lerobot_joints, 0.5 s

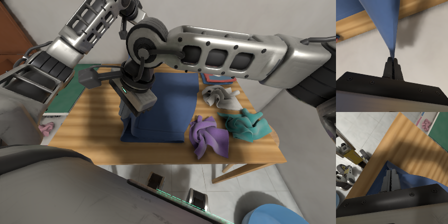R joints 92 -8 -85 96 -84 67 -53, 253 214 165, -18 43 -88, 43 84 33, 2. L joints 69 45 -43 86 36 -78 11, 653 356 261, 78 20 -60, 4 93 36, 3. Torso joints 320. Base. Head 20 52. Camera 111 26 426, 58 21 -79, 34 -94 0
{"right_j1.pos": 91.8, "right_j2.pos": -8.2, "right_j3.pos": -84.7, "right_j4.pos": 95.8, "right_j5.pos": -83.6, "right_j6.pos": 67.1, "right_j7.pos": -52.9, "right_grip.pos": 2, "left_j1.pos": 69.4, "left_j2.pos": 45.1, "left_j3.pos": -43.0, "left_j4.pos": 85.6, "left_j5.pos": 36.3, "left_j6.pos": -78.0, "left_j7.pos": 11.0, "left_grip.pos": 2, "t1.pos": 320.3, "forward.pos": 0.0, "left.pos": 0.0, "turn_left.pos": 0.0, "pan.pos": 20.0, "tilt.pos": 52.0}

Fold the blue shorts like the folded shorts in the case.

{"right_j1.pos": 91.1, "right_j2.pos": -3.0, "right_j3.pos": -85.7, "right_j4.pos": 100.2, "right_j5.pos": -84.0, "right_j6.pos": 68.1, "right_j7.pos": -59.3, "right_grip.pos": 0, "left_j1.pos": 69.9, "left_j2.pos": 38.8, "left_j3.pos": -46.3, "left_j4.pos": 83.6, "left_j5.pos": 32.7, "left_j6.pos": -77.3, "left_j7.pos": 10.4, "left_grip.pos": 4, "t1.pos": 320.3, "forward.pos": 0.0, "left.pos": 0.0, "turn_left.pos": 0.0, "pan.pos": 19.9, "tilt.pos": 52.1}
